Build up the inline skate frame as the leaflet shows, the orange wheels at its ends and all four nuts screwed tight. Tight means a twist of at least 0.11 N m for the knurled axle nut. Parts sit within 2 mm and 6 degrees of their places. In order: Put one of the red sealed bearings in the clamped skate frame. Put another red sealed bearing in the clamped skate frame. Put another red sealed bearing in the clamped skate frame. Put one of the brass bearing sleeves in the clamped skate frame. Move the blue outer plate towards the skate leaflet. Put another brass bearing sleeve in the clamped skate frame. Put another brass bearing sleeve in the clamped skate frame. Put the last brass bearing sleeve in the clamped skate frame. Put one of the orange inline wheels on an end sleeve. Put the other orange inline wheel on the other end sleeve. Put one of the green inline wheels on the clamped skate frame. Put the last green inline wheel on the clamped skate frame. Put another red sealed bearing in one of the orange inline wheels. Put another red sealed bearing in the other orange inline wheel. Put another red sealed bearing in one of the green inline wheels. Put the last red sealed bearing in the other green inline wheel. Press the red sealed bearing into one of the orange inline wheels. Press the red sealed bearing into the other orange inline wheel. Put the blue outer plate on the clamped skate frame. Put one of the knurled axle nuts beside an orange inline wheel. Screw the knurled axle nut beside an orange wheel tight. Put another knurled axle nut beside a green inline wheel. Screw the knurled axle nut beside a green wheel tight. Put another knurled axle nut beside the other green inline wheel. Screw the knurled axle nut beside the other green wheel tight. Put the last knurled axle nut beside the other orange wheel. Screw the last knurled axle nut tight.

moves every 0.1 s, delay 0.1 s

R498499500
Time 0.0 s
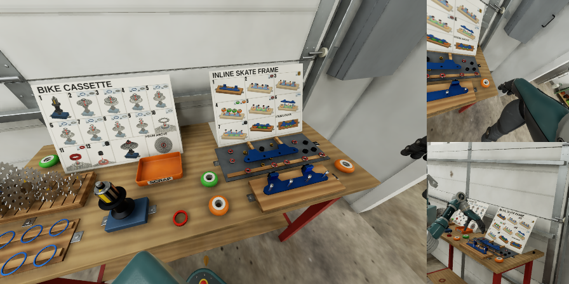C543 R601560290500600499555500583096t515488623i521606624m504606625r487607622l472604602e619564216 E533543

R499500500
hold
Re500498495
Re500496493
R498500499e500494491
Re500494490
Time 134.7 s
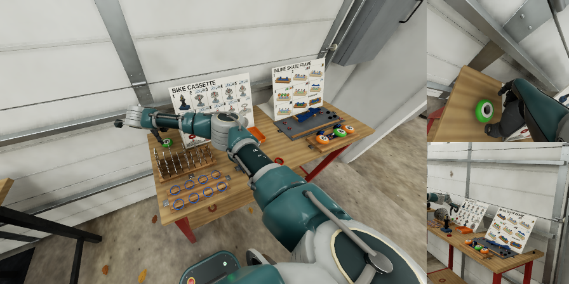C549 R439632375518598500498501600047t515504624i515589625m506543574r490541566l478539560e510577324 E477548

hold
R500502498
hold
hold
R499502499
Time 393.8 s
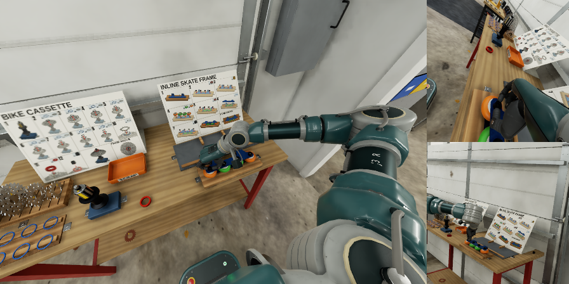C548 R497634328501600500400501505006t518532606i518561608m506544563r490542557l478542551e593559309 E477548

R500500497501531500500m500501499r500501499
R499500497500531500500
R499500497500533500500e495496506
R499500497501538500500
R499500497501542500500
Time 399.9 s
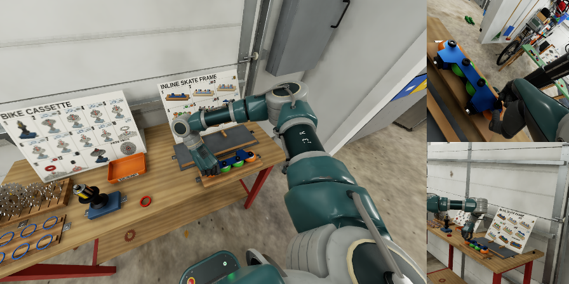C549 R496633327500600500570500428010t517529606i517565608m506544574r490540566l478539559e548556330 E477548

R499499499501503500500i500501500
R499499499500502500500t500501499i500495498
R499500499500507500500t501511494i502487493m500500497r500500497l501501498
R499500499500526500500t502518490i504480488e514502498
R499499500500545501500t503519489i505480487m500500497r500500497l501501497
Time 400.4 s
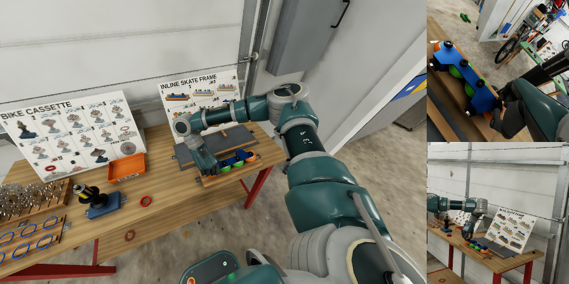C548 R496634327501600500561500421006t517532605i518562607m506544572r490540564l479539558e551557330 E477548

R499499500500554501500t503521488i505478486m500500497r500500497e536503492
R499499500500555500500m500500497l500500498
R499500500500555500500m500500497r500500497l500500498e543500486
R500500500501556501500m500500497l500500498
R500500499501556501500m500500497r500501497l500501498
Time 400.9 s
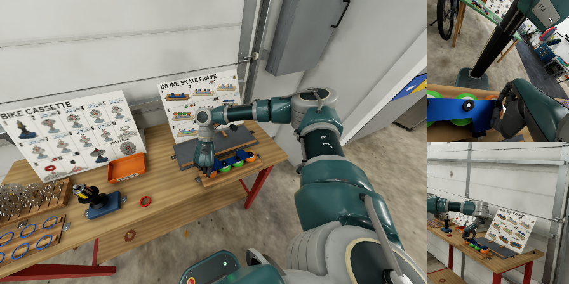C549 R496633328500600501470501405005t518532606i518562608m507544568r490540560l479540554e571557323 E477548

R500500499500555501500e544498477
R500500499500554501500m500500497r500501498l500501498
R500500499501552500500
R500500499501544500500m500501498r500501498e523491482
R500500499500536501500
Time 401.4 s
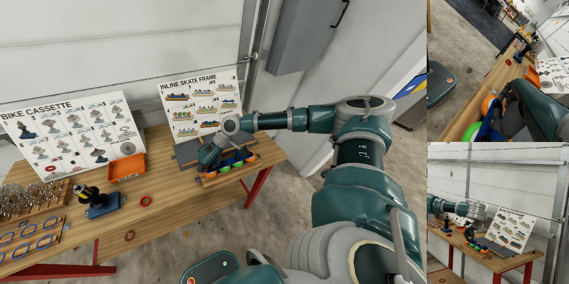C548 R496634328501600501404501471006t518532606i518562608m507544563r490542557l478541552e589555312 E477548

R499500498500532501500
R499500498500532500500e512504490
R499500498500532500500e511513491
R499500498500532500500
R499500498500532500500
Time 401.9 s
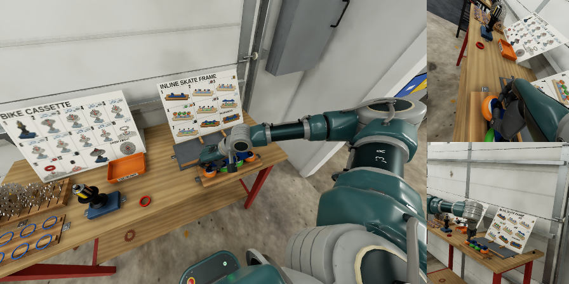C548 R496633328500600501403500523006t518532606i518562608m507545563r490542556l478541551e594555308 E477548

R499500498500536499500
R499500498501540499500
R499500498501545500500e480512516
R499500499501551500500
R499500499500555500500
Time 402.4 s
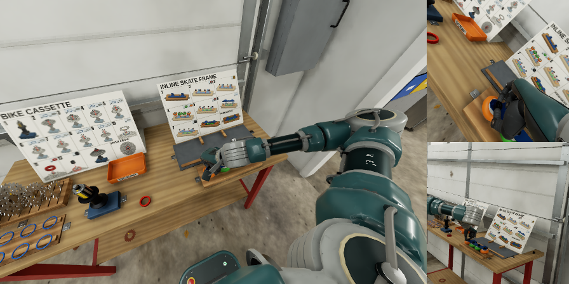C548 R497633328500600501439500579006t515532606i518562608m507545563r490542556l478541551e591562311 E477548

R499500499500556500500e449520529
R500500499501546499500
R501500499501526498500t511522487r499501500
hold
hold
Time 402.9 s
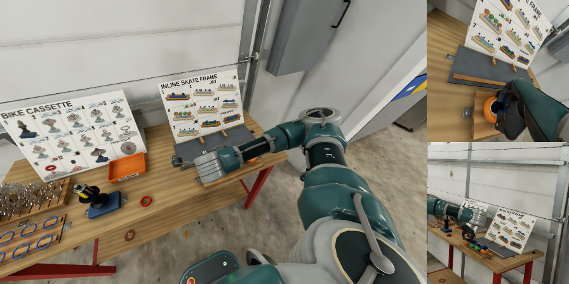C548 R497633327500600501513499599005t508533606i519562608m507545563r490542556l478541551e572570322 E477548

R503500499500514499500t515522486e487502505
R503500499500527499500
R503500498499533498500e471506510
R504500497499531498500e473496510
R504500496500520498500e481494507
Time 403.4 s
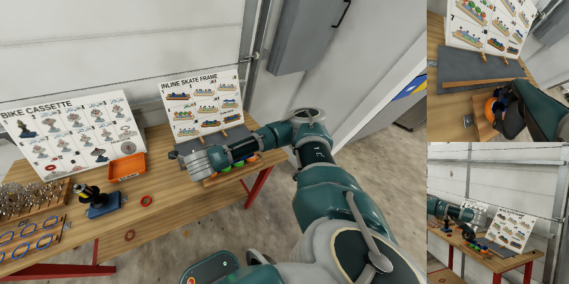C549 R497633328500600501541499591006t512532607i519561608m507545563r490543556l478541551e564571325 E477548

Re494497503
hold
R506499495499501499500
hold
Rt507522486
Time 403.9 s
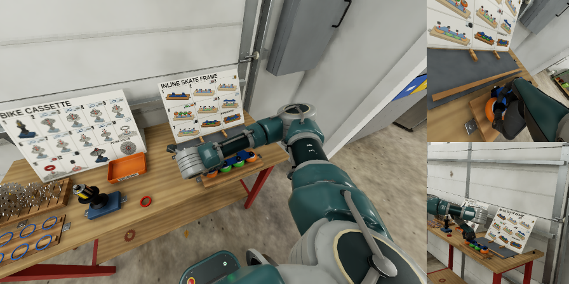C549 R497633327500600501556499583005t513532607i519560608m507545563r490543556l478541551e560569326 E477548

Rt505517490i502484490
Rt502506497i501494497e499497500
R505499496t499499500i499500500
R505495496t498498500i498502500e499491501
R505489496t499497500i499503500e499484502
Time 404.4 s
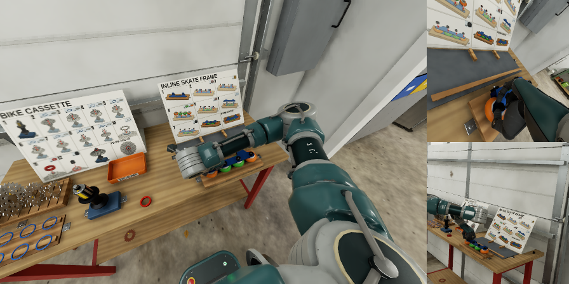C549 R497633327500600501556499583006t513531607i520561609m507545563r490543556l478541551e559568326 E477548

R505478496500500499500t499497500i499503499e500471503
R500469499500497500500t500495500i499506499m500500502r500499501l500499501e500463502
R497462500500490499500t501490500i498511500m500499506r500498504l500499504e503455498
R498459499500483499500t501488501i497514500m500498507l500499503e512450493
R500460498500477499500t502490501i498511501m500499507r501498504l501499506e523460488
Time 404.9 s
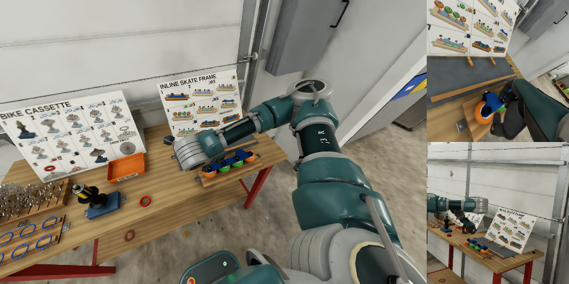C548 R497618327501600501549499587020t513522607i518571608m507544567r490541559l478540554e559552328 E477548

R501464499500472499500m500500505r500499505l501499504e534474485
R500475499500469499500i499502501m500501504l501499504e537488483
R499484499500469500500r500501503e538500482
R499493498500469500500r500500502e539508481
R499497499500469500500e538511480
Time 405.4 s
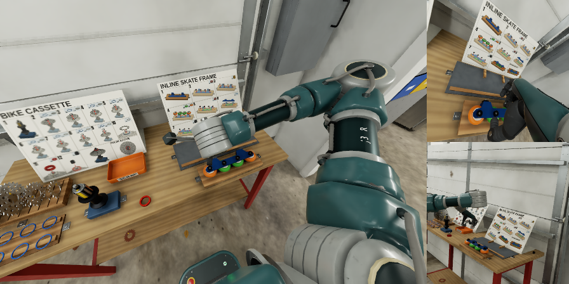C548 R497605327501600501499499600032t515515608i516579609m506544574r490540565l479539559e574540320 E477548

R500499499500472500500r500500501
R500500499500477500500
R499502498500484500500
R499503499500491500500
R499502499
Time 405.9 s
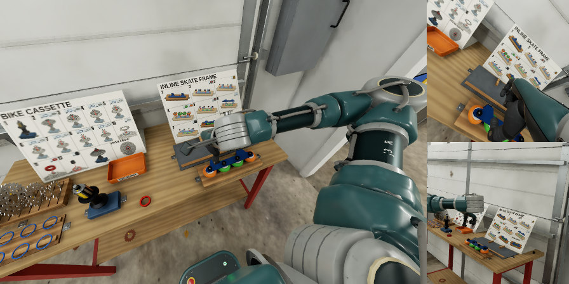C548 R497605327501600501459499591032t515515608i516579609m506544574r490540566l479539559e588545312 E477548

hold
hold
hold
hold
hold
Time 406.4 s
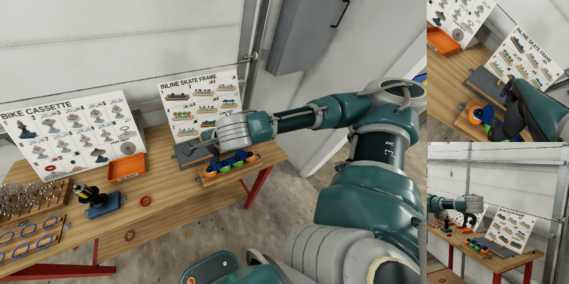C548 R497606327501600501458499591032t515515608i516579609m506544574r490540566l479539559e589546312 E477548

hold
hold
hold
hold
hold
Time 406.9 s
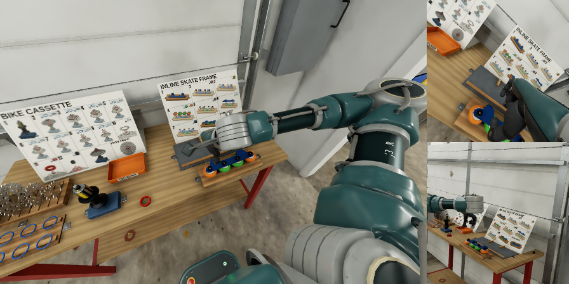C548 R497606327501600501458499591032t515515608i516579609m506544574r490540566l479539559e589546312 E477548

done
